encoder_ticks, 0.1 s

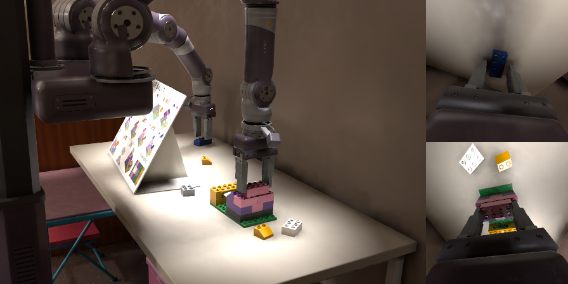R joints 8 40 38 103 -8 0 -92, 360 -232 90, 0 0 -100, -100 -3 0, 62. L joints 24 84 10 41 0 42 -8, 556 404 38, 4 1 -100, -27 96 0, 45. Torso joints 838. Base. Camera -232 -1086 481, 47 84 -27, 88 -48 2
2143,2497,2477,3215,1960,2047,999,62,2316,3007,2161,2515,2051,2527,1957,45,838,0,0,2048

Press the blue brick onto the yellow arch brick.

2143,2491,2497,3198,1958,2049,1000,53,2316,3041,2151,2489,2052,2527,1955,45,838,0,0,2048
